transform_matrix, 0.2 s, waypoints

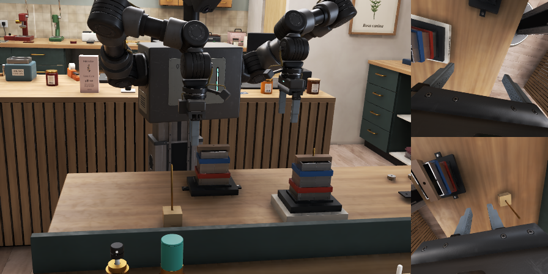R 501 -140 208, 0 0 -100, 98 -21 0, 34. L 421 210 242, 0 0 -100, -98 19 0, 110. Base. Camera 1691 -568 596, -89 35 -29, 35 93 4
right matrix: 0.212 0.977 0.000 0.501 0.977 -0.212 0.004 -0.140 0.004 -0.001 -1.000 0.208; gripper: 0.034
left matrix: -0.193 -0.981 -0.001 0.421 -0.981 0.193 -0.005 0.210 0.005 0.000 -1.000 0.242; gripper: 0.110
base: 0.000 0.000 0.000

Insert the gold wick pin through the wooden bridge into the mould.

right matrix: 0.217 0.976 0.004 0.546 0.976 -0.217 0.000 -0.184 0.001 0.004 -1.000 0.216
left matrix: -0.194 -0.981 -0.002 0.421 -0.981 0.194 -0.006 0.210 0.006 0.001 -1.000 0.242
